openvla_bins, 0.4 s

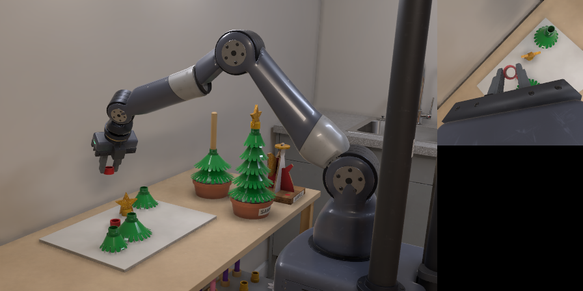R -306 61 1416, -30 71 64, 86 -8 50, 28. Base. Camera 588, 3 -97 -24

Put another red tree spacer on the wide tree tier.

178 89 172 127 168 137 0 128 128 128
